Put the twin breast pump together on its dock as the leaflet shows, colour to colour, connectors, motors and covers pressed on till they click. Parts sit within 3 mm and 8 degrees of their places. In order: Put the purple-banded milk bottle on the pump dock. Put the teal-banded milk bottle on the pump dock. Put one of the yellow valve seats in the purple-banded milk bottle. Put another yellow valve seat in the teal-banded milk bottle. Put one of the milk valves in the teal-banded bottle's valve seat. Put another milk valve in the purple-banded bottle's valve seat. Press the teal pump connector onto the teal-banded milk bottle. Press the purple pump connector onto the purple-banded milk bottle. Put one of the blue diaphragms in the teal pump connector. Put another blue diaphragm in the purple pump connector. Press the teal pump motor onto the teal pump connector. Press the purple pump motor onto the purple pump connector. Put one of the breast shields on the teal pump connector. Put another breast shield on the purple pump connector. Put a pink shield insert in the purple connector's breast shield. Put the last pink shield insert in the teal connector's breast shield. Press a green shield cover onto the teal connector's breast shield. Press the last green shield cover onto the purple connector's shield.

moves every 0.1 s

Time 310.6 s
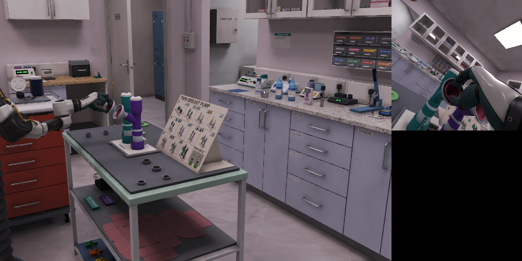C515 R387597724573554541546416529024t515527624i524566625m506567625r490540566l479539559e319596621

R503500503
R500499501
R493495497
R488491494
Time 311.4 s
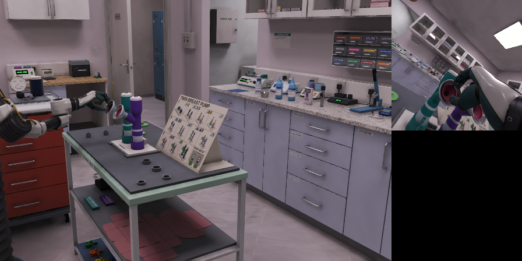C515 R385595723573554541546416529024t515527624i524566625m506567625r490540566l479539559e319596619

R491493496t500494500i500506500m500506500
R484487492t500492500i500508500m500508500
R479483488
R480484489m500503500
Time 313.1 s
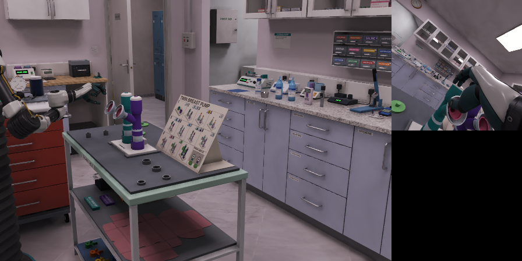C515 R378587737571554545544416531040t515519624i524574625m506574625r490540566l479539559e326594626

B549490530
B549490529
B546490527
B541491525
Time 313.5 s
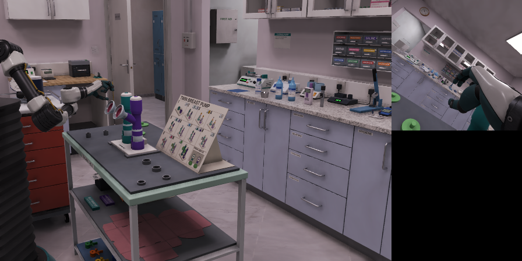C515 R381587766567554551541416535040t515519624i524574625m506574625r490540566l479539559e338594651

B534492521
B525494515
B514497509
hold
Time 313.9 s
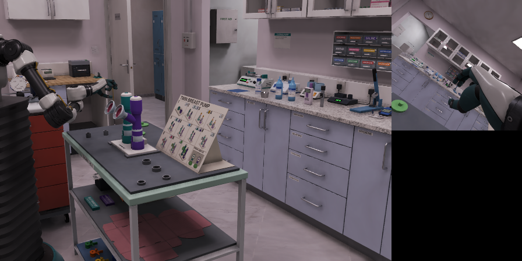C515 R382588781565554553540416537040t515519624i524574625m506574625r490540566l479539559e345593665

hold
hold
hold
hold
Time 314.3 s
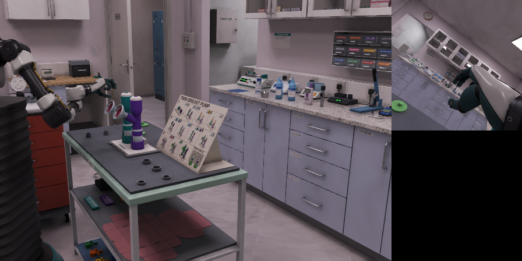C515 R381587779565554554540416536040t515519624i524574625m506574625r490540566l479539559e344593666

hold
hold
hold
hold
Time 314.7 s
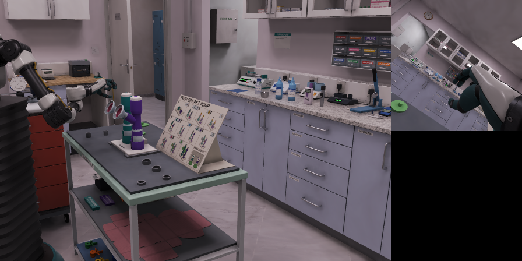C515 R381587779565554553540416537040t515519624i524574625m506574625r490540566l479539559e344593666

R508504502499503502500
R518510504497506504500
R527515506495508506500
R532519507494509507500
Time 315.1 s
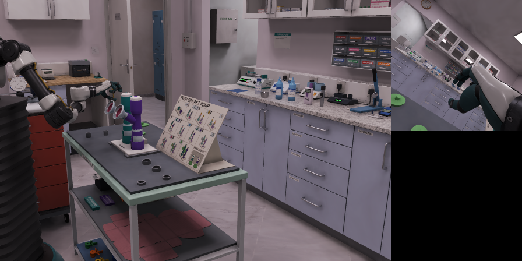C515 R389592780565560546548420537040t515519624i524574625m506574625r490540566l479539559e345594669

R536523507493511510500
R537526507492512512500
R535527506492512513500
R533528505492511513500
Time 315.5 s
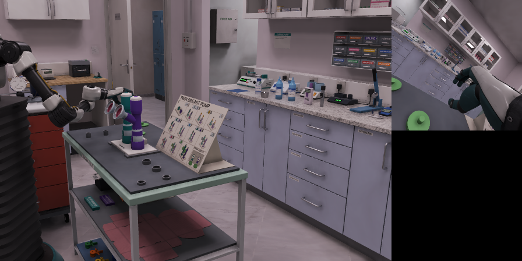C515 R404604782560575528566434535040t515519624i524574625m506574625r490540566l479539559e345596680

R529528505493510514500
R526528505493510516500
R521528506493509517500
R516527506493507517500
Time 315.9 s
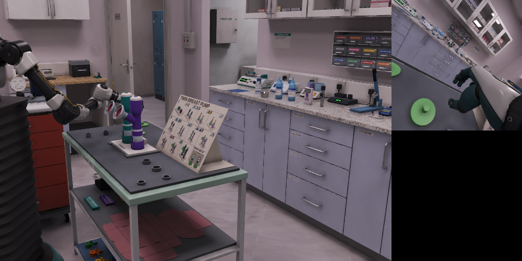C515 R414617784544589513583454531040t515519624i524574625m506574625r490540566l479539559e345596693

R511527506494506517500
R508526506494505517500
R504524507495504516500
R500521508496503516500
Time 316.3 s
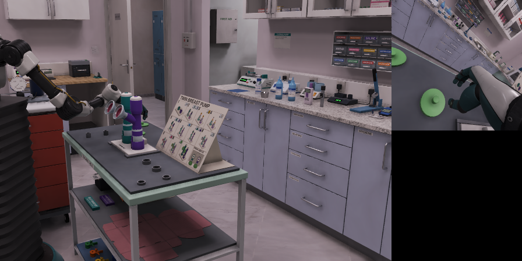C515 R417628786522597504593477528040t515519624i524574625m506574625r490540566l479539559e345594704

R497518507497502514500
R495515507498501513500
R495513506498501510500
R495511505499501509500
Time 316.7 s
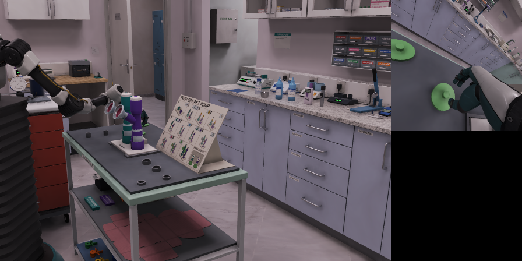C515 R415635789505600500596495527040t515519624i524574625m506574625r490540566l479539559e345592713

R495511503499500506500
R496509502500500504500
R497505501
hold
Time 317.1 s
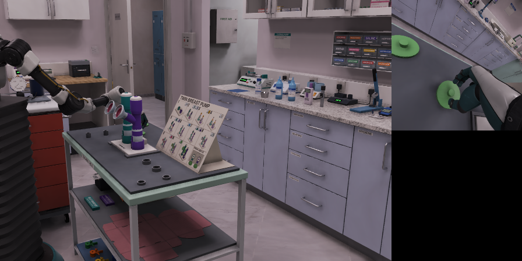C515 R413639790500600500596500527040t515519624i524574625m506574625r490540566l479539559e344591716

hold
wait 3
R500497498
hold
hold
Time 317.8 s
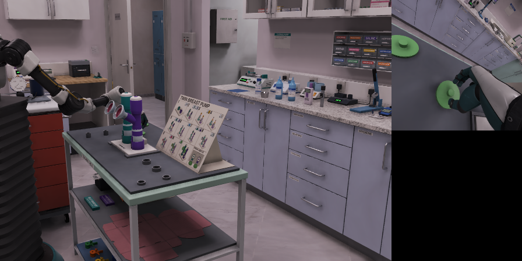C515 R414639790500600500596500527040t515519624i524574625m506574625r490540566l479539559e344591715

hold
R498509499t500506500i500495500m500495500
R498518499499500500500
R498516499t500506500i500495500m500495500
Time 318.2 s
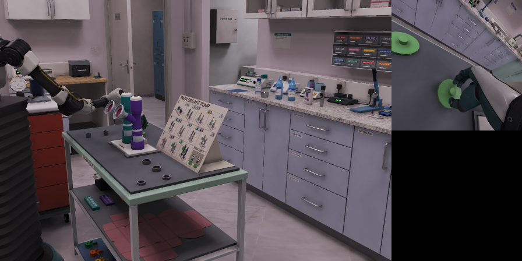C515 R413643790500600500596500527032t515523624i524571625m506571625r490540566l479539559e343591716

R499505500500500500500t500505500i500495500m500495500
R499499500t500504500i500495500m500495500
R499499499t500504500i500495500m500495500
Rt500505500i500495500m500495500
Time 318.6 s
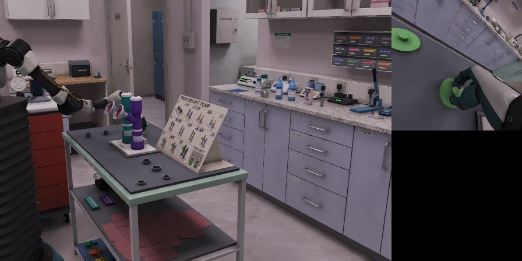C515 R413645790500600500596500527022t515528625i524565625m506565625r490540566l479539559e343591717

Ri500495500m500495500
Rt500505500i500495500m500500499
Rt500506500i500494500
Rt500506498i499498499m500497499
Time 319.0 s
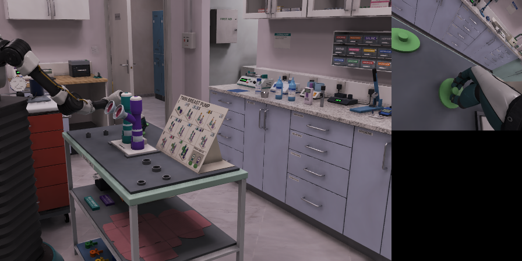C515 R414645790500600500596500527016t515531625i525561626m506564625r490540566l479539559e343591717

R499493499500500499500t502514495i498493497m500492498r500501498l500500498
R501483497501501497500t503521491i497490495m499488496r500500497l501500497
R503471495503503494500t502516495i498492497m500492497
R504465492505505490500r500500497l501501497
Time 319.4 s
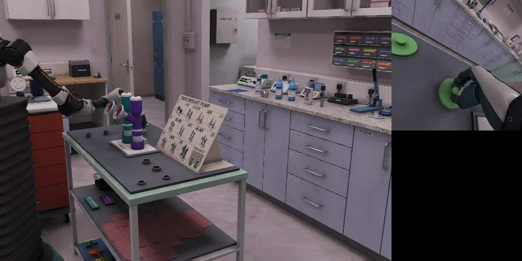C515 R415639789504600501597496525013t515533624i523561625m506561625r490540563l479539557e344592714

R503461491508505488500r500500497
R500458490510506486500t502516494l500500498
R496455489511505485500t502519493i499491497m499491496r500500497l500500498
R491454489512505485500t503521493i499490497m499490496l500500498
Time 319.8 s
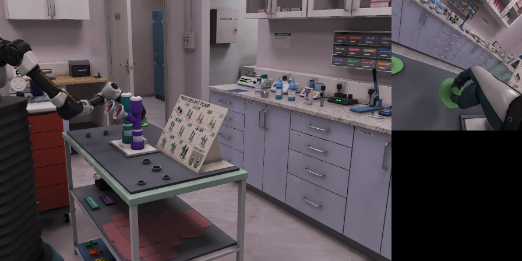C515 R416623786523596513596475516013t515533624i523561625m506561625r490540560l479540554e346594703

R487454490513504486500t503522492i498489496r500501497l500501498
R483454491515503487500l500501498
R479455491515501488500t502521492m500489496r500501498
R475454490516500488500
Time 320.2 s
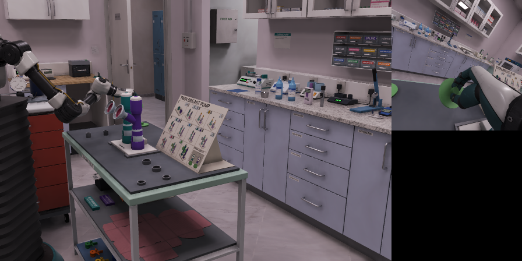C515 R410605782541586530590456505012t515533624i523560625m506561625r490541557l478541552e348594691

R472455489517499489500
R470457489517499490500r499501499l500501499
R470461490516498492500
R471464491515497494500
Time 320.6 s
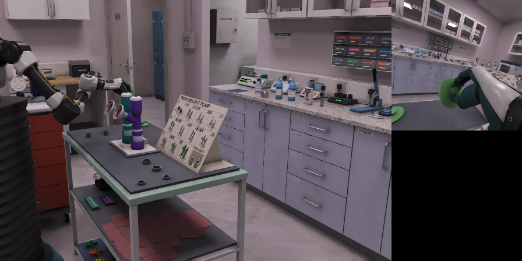C515 R399587779551570549582444494013t515533624i523560625m506561625r490542556l478542551e349593681

R473469491513497495500
R477474492511497496500
R480478493509497497500
R483482494508498498500
